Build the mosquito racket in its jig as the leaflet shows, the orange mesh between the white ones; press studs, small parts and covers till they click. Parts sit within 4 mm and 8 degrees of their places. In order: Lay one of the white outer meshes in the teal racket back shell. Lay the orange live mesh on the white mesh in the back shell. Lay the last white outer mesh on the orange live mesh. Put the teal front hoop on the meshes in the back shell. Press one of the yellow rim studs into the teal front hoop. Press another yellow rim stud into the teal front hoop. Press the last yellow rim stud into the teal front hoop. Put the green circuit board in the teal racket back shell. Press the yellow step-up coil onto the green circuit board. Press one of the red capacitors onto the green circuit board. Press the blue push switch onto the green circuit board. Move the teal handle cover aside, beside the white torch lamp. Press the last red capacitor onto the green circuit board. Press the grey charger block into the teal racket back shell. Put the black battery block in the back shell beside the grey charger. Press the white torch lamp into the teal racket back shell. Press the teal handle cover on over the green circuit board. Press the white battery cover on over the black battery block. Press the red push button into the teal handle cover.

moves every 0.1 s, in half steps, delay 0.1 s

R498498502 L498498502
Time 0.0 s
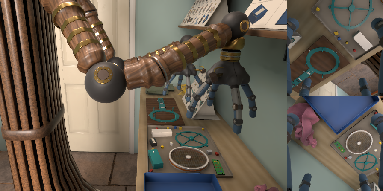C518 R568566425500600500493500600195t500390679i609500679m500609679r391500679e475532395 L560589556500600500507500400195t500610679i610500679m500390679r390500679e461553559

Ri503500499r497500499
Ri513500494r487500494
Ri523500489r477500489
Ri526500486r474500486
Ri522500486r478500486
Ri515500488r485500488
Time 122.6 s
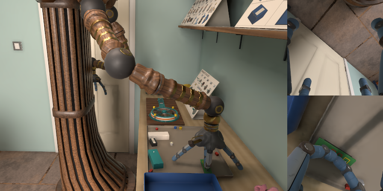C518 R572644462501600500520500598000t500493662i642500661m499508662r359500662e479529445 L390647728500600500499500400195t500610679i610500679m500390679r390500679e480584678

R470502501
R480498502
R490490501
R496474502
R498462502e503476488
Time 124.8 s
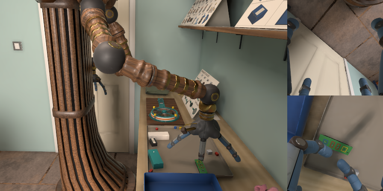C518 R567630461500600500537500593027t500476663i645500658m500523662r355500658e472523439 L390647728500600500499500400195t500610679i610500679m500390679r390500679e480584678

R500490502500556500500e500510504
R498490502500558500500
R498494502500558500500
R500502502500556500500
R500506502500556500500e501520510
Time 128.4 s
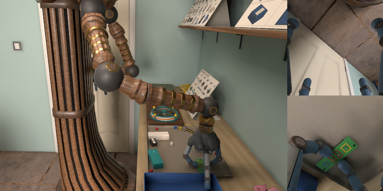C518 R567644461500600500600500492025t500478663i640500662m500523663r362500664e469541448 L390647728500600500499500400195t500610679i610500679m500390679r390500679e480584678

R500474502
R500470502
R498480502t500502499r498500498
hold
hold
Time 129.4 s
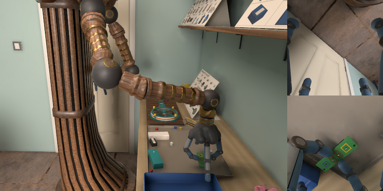C518 R567634462500600500600500492025t500478663i636500666m500523663r365500667e468538446 L390647728500600500499500400195t500610679i610500679m500390679r390500679e480584678

R489434561e499484490
R487458583e506496501
R483484599500498500500e513512512
R482498607e516520516
R482498607
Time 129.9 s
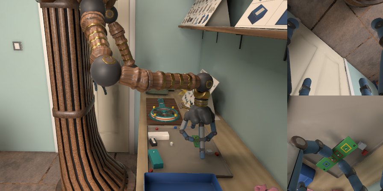C518 R564623481500600499600499493025t500478663i636500666m500523663r365500667e468535444 L390647728500600500499500400195t500610679i610500679m500390679r390500679e480584678

R482498607500498502500
R482498605
R482498605498498500500e535520528
R482500605e537518530
R482500605e538522535
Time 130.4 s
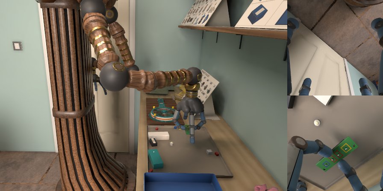C518 R560623510500600498600500494025t500478663i636500665m500523663r365500667e474542451 L390647728500600500499500400195t500610679i610500679m500390679r390500679e480584678

R482498605502498502500e540526539
R482498605e544526541
R482498603500498500500
R482500605
R482498605
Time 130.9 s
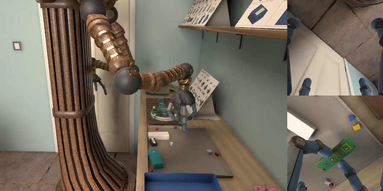C518 R555623539500600498600500495025t500478663i636500665m500523663r365500667e485548461 L390647728500600500499500400195t500610679i610500679m500390679r390500679e480584678

R482500605500498500500e548522558
R482498603e550518560
R482498603e547520566
R482498603500498498500
R482500603
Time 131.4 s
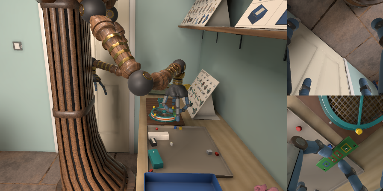C518 R551623568499600497600501496025t500478663i636500665m500523663r365500667e498555478 L390647728500600500499500400195t500610679i610500679m500390679r390500679e480584678

R482500603
R480500602500498500500e543512581
R482498603e545504582
R482498603500498498500
R482498601
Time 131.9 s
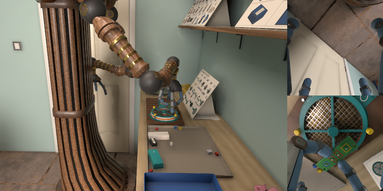C518 R546623596499600496600501497025t500478663i636500665m500523663r365500667e509559499 L390647729500600500499500400195t500610679i610500679m500390679r390500679e480584678

R483498601e532502588
R483498601500498498500e532494590
R483498601e528492592
R482500601e524492591
R484504601e518490593
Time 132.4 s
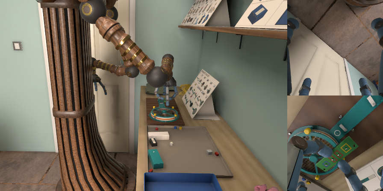C518 R542623625499600494600500498025t500478663i636500665m500523663r365500667e518559525 L390647729500600500499500400195t500610679i610500679m500390679r390500679e480584678

R485512595502498498500e512490590
R488538573e500498570
R491560547e491508547
R496558520
R500542502
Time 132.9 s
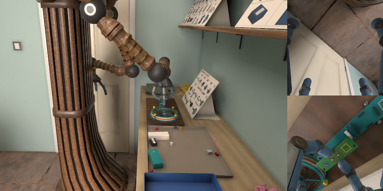C518 R538633645499600494600500499025t500478663i636500665m500523663r365500667e520558546 L390648729500600500499500400195t500610679i610500679m500390679r390500679e480584678

R500522496
hold
hold
hold
hold
R498498496
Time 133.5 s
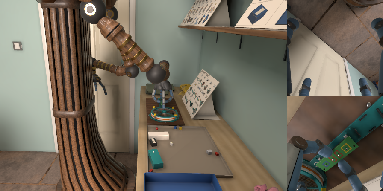C518 R539638645500600495600500499025t500478663i636500665m500523663r365500667e518560547 L390647729500600500499500400195t500610679i610500679m500390679r390500679e480584678

R499498494
hold
hold
hold
R496502498t500501500i501500499m499498499r494500496
R494508495
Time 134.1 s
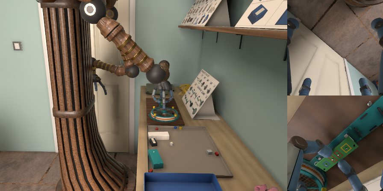C518 R539638645500600495600500499025t500478663i636500665m500523663r365500667e518560546 L390647729500600500499500400195t500610679i610500679m500390679r390500679e480584678

R496510496i502500499r495500496
R498510498t500501499i502500499r499500499
R498506498i502500499
R498502498i501500499r499500499
R498502498500500500500m500499499r500500499
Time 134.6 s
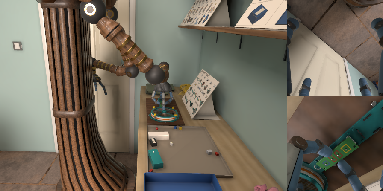C518 R538640644500600495600500499025t500478663i639500664m499523663r361500663e517561546 L390647729500600500499500400195t500610679i610500679m500390679r390500679e480584678

R498504498i501500499
hold
hold
hold
Rm500499500
Rt500499500m500499500
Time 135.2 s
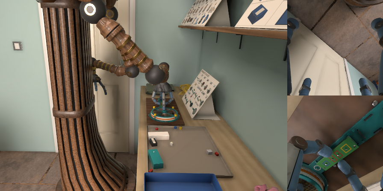C518 R538641644500600495600500499025t500478663i640500663m499523663r361500662e517561546 L390647729500600500499500400195t500610679i610500679m500390679r390500679e480584678

Rm500501500
Rt500498500m500502500
Rt500495500i501500499m500505500r499500499
R498500500i504500497r496500497
Ri505500496
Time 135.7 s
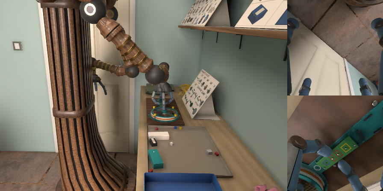C518 R538641644500600495600500499029t500476663i640500663m499525663r360500662e517561546 L390647729500600500499500400195t500610679i610500679m500390679r390500679e480584678

Rm501501500r496500498
R498490498r498500498
R498474498i502500498r499500499
R501456488e513488489
R506442468500504500500r498500499e516488470
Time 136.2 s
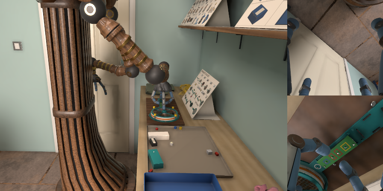C518 R538639644500600495600500499035t500472663i645500659m500527663r356500659e517561546 L390647729500600500499500400195t500610679i610500679m500390679r390500679e480584678

R510446445502506500500t500506500i501500499m500494500e508496449
R517468419502506500500t500512500m500489500e494506427
R521486402502508502500t500512500m500488500e483510416
R522496398502508502500t500503499m500498499e477510415
R522500398500508500500t500503498i498500502m500495497r502500501e475508417
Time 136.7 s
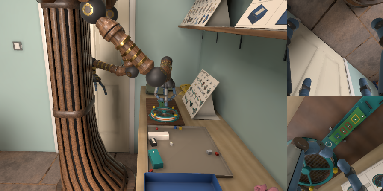C518 R543628628500600497600500494017t500483663i646500658m500519663r354500658e517561529 L390647729500600500499500400195t500610679i610500679m500390679r390500679e480584678

R524502398500508500500t500503500i501500500m500497500r500499500e473506418
R524500398500508500500r499500499e471504420
R522500398500508502500t500503501m500496501e469500422
R522500398502508502500t500502499i499500501m500497498r501500501e468498426
R522500398502508500500t500501500m500498500r501500500e466496428
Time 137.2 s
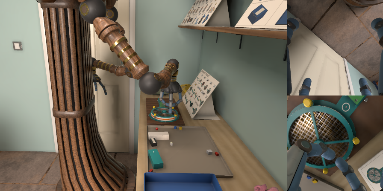C518 R549628601500600500599500487008t500487663i646500658m500514663r354500657e508563505 L390647729500600500499500400195t500610679i610500679m500390679r390500679e479584678

R522500398500508500500i500500499r501500500e466492432
R524498398500508500500r499500499e465490436
R523500400502508500500i501500499e465490438
R523502400502508500500i505500496e464488442
R519512408500508500500i505500496e465490452
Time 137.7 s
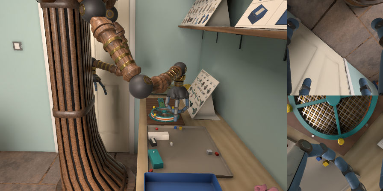C518 R556628573501600502598500480005t500488663i642500661m500512663r354500657e497561485 L390647728500600500499500400195t500610679i610500679m500390679r390500679e479584678

R517530423500508500500i503500497e466498466
R512542447500506500500e474504483
R505540476i501500499e486506496
R499528494i503500497
hold
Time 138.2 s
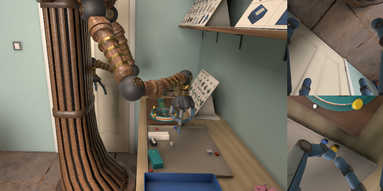C518 R560637556501600503597500474005t500488663i643500660m500512663r354500657e489561478 L390647728500600500499500400195t500610679i610500679m500390679r390500679e480584678

Ri503500497
hold
hold
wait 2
R498500502
hold
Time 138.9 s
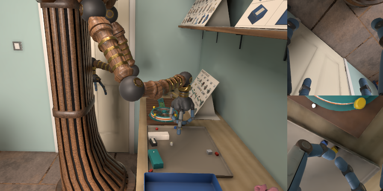C518 R560638556501600503597500474005t500488663i644500660m500512663r354500657e489561478 L390647728500600500499500400195t500610679i610500679m500390679r390500679e480584678

R498498502
hold
hold
R496512500t500503500i502500498m500497500
R496524500t500505500m500495500
R496524500t500505500m500495500
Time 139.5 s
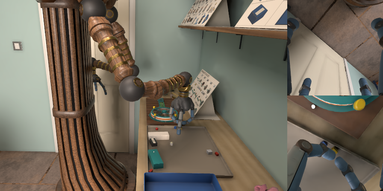C518 R560639556501600503597500474004t500488663i643500660m500512663r354500657e488562478 L390647728500600500499500400195t500610679i610500679m500390679r390500679e480584678

R498516500t500501499m500498499r501500501
R498512498t500501499i502500498m500498498r503500503
R498508498i501500499m500498498r504500503
R496504496
R495504491
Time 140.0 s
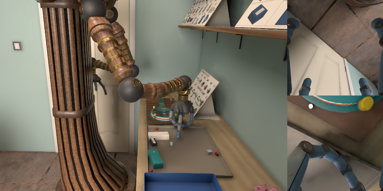C518 R560644556501600503597500474000t500492662i642500662m500508662r356500659e487563479 L390647728500600500499500400195t500610679i610500679m500390679r390500679e480584678

R494504481i502500498r501500501
R495504473
R493504471
R493504471r501500501e488492481
R493504471r501500501e488492481
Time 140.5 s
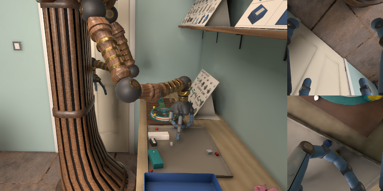C518 R559644552501600503597500474000t500492662i639500663m501508662r358500661e485563476 L390647728500600500499500400195t500610679i610500679m500390679r390500679e480584678

R493504469e486494482
R493504471e486496484
R493504471e486496484
R491504469e486496484
R491504469e484494484
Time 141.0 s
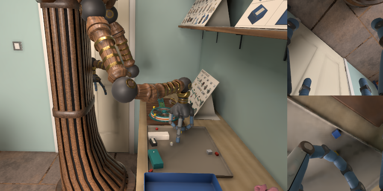C518 R558644544501600503597500474000t500492662i639500664m501508662r359500662e481561472 L390647728500600500499500400195t500610679i610500679m500390679r390500679e480584678

R493504469e485494486
R493504471e485496486
R493504471e485496486
R493504471e485494486
R493504471e485494486
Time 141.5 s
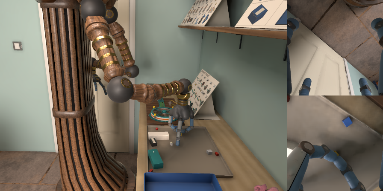C518 R556644537501600503597500474000t500492662i639500664m501508662r359500662e477560468 L390647728500600500499500400195t500610679i610500679m500390679r390500679e480584678

R493502473e487494486
R494498481e493496489
R497494492i505500496e499496494
R498488500500490500500t500498500m499502500r499500499
R500484502500476500500t500492500i505500496m500507500r496500497
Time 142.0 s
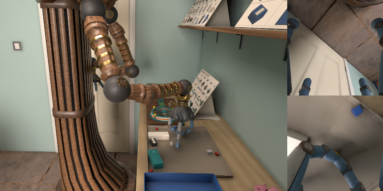C518 R555643531501600503597500474000t500492663i640500663m500509663r359500662e474558464 L390647728500600500499500400195t500610679i610500679m500390679r390500679e480584678

R500488500500460500500t500489500i504500496m500511500r495500495
R498494500500448500500t500490500i503500497
R498498500500442500500
R498498500498442500500t500498500e538458484
R498496498498444500500
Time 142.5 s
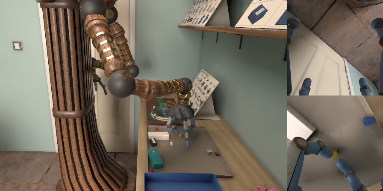C518 R555641532500600503599500514019t500480663i645500658m500519663r355500658e480551460 L390647728500600500499500400195t500610679i610500679m500390679r390500679e480584678

R498498502500442500500
R500498500500442500500
R498498500498444500500
R498496500498444500500
R498498502500444500500e533460494
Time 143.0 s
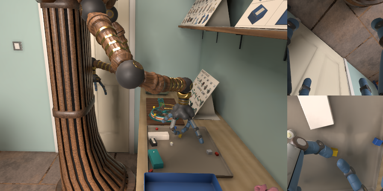C518 R555641531500600501577500564020t500480663i646500658m500520663r354500657e489540457 L390647728500600500499500400195t500610679i610500679m500390679r390500679e480584678

R498498500500444500500
R498496500500446500500
R498490502500456500500
R498486502500472500500
R498490500500486500500
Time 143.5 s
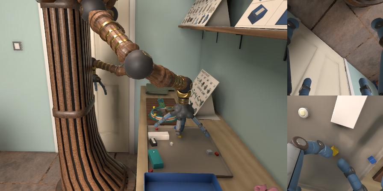C518 R555640532500600500535500594020t500480663i646500658m500520663r354500657e496530455 L390647728500600500499500400195t500610679i610500679m500390679r390500679e480584678

hold
hold
hold
R498512498
R496524496
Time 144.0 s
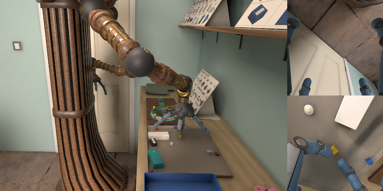C518 R555639532500600500529500596020t500480663i646500658m500520663r354500657e497529455 L390647728500600500499500400195t500610679i610500679m500390679r390500679e479584678

R496524496
R498516498
R498508500
hold
hold
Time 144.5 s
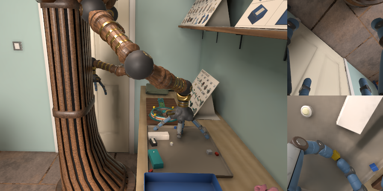C518 R555644531500600500530500596020t500480663i646500658m500520663r354500657e496532456 L390647728500600500499500400195t500610679i610500679m500390679r390500679e480584678

Rt500503500m500497500
Rt500505500m500495500
Rm500495500
Rt500505500m500495500
Rt500501500m500499500
Rt500502498i498500502m500496497r501500502
Ri492500506m500495496r504500504
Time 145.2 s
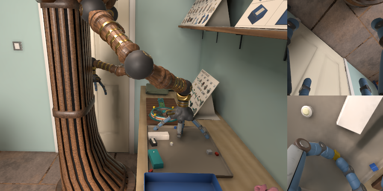C518 R555644531500600500530500596012t500484664i646500658m500516664r354500657e496531456 L390647728500600500499500400195t500610679i610500679m500390679r390500679e480584678

Rt500503498r507500506
Ri492500506r508500506
R498494500i493500505r508500506
R498490500r508500506
R498486502i493500505r508500505
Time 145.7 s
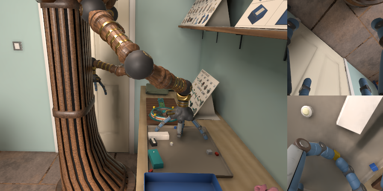C518 R555644531500600500530500596011t500485663i636500665m500515663r362500664e496531456 L390647728500600500499500400195t500610679i610500679m500390679r390500679e480584678

R498482502i494500504r508500505
R500474502i494500504r506500504
R500472500
R498480500
hold
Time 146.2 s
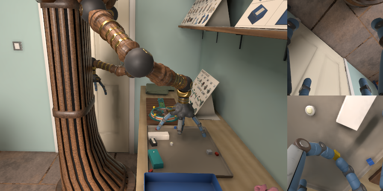C518 R555638531500600500530500596011t500484663i628500671m500515663r372500671e496529455 L390647728500600500499500400195t500610679i610500679m500390679r390500679e480584678

hold
hold
R497474508i501500500m500497498
R496450520500504500500i503500498m500497499r497500498e512478497
R492452549500514498500t500502498i504500497m500498499r495500497e523494513
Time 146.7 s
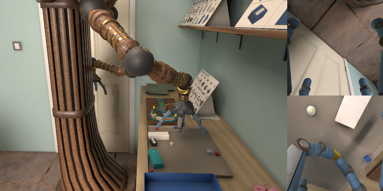C518 R555634532500600500530500595011t500484663i628500671m500515663r373500672e496528454 L390647728500600500499500400195t500610679i610500679m500390679r390500679e480584678

R487470583500524498500i505500496r494500496e530522536
R484486601500530500500i506500496r494500496e536542552
R486496603498532500500t500501499i506500496r495500496e537548561
R484500603498530500500i505500497r495500497e535550566
R484498601500530498500i504500497r496500497e532546568
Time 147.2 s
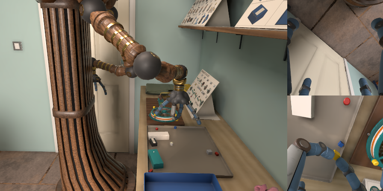C518 R552628555500600499553500585011t500485663i635500666m500516663r365500666e504533464 L390647728500600500499500400195t500610679i610500679m500390679r390500679e480584678

R482500601500530498500i503500498r497500498
R484500601500530498500
R484498601498528498500i502500499r498500499
R484500601498528498500i501500499
R484500601500530498500r499500499e523536585
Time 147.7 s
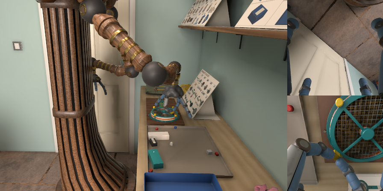C518 R548628583501600498575501566011t500485663i640500663m500516663r360500663e512546484 L390647728500600500499500400195t500610679i610500679m500390679r390500679e480584678

R485498599500530498500r498500498e522530587
R485498599500530498500t500501500i501500499e518528591
R484500601500530498500e513526594
R483498599500530496500e511522594
R483498599500528496500e511518596
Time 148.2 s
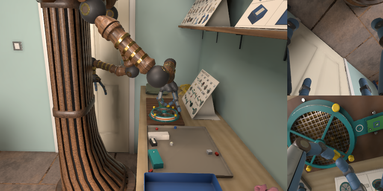C518 R544629611500600496591501541011t500484663i640500662m500515663r362500665e518555510 L390647729500600500499500400195t500610679i610500679m500390679r390500679e480584678

R485498599500528498500e509514598
R485498599500530498500e507508597
R485498599500530498500e505502597
R485502597502528498500e501498595
R486510589502528498500e496498588
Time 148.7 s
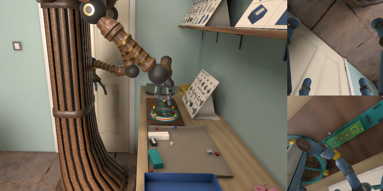C518 R540629639499600494599501513011t500484663i640500662m500515663r362500665e520558538 L390647729500600500499500400195t500610679i610500679m500390679r390500679e480584678

R489520575502524496500e491500577
R493528545502514496500e491502547
R498530516502506498500
R500518500
hold
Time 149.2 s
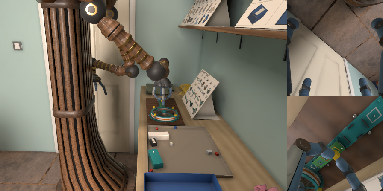C518 R538635653499600494600501498011t500484663i640500662m500515663r362500665e518558555 L390647729500600500499500400195t500610679i610500679m500390679r390500679e480584678

R500498498502500498500
hold
R498500498
R498502498
R498506498
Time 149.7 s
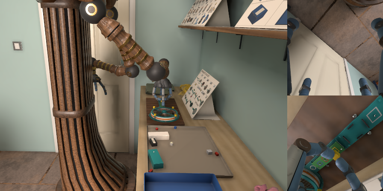C518 R538636653500600495600500498011t500484663i640500662m500515663r362500665e518558554 L390647729500600500499500400195t500610679i610500679m500390679r390500679e480584678

R498508498
R498508498
R498506498
R498506498
R498506498
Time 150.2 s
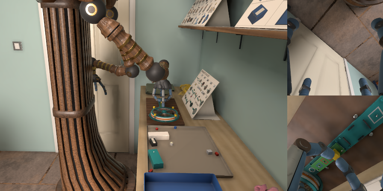C518 R539638653500600495600500498011t500484663i640500662m500515663r362500665e517559555 L390647729500600500499500400195t500610679i610500679m500390679r390500679e480584678

R498506498
R498506498
hold
hold
Rm500499500r497500498
Rt500500501m500500501r499500500
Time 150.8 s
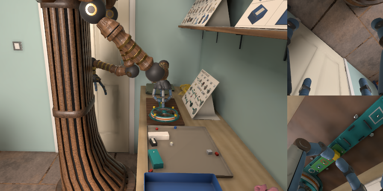C518 R539639653500600495600500498011t500484663i640500662m500515663r362500665e517559555 L390647729500600500499500400195t500610679i610500679m500390679r390500679e480584678

Rt500499500m500501500
Rt500498500m500502500r501500501
Rt500497500m500503500
Rt500496501m500504501
Rt500496501m500504501
